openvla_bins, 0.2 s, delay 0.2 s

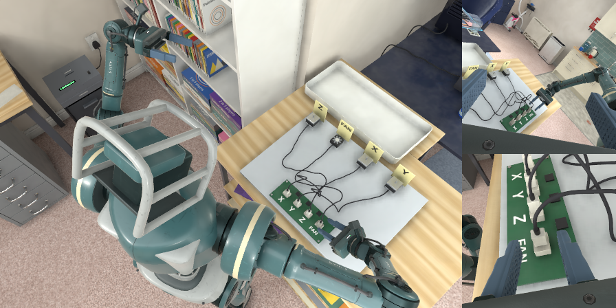R 329 251 1174, -50 -27 82, 76 -60 26, 40. L -149 -306 1003, 94 32 -12, -30 61 -73, 110. Base. Camera 1236, -8 -48 -87

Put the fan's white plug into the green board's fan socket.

129 123 91 131 134 140 92 128 128 128 128 128 128 255 128 128 128
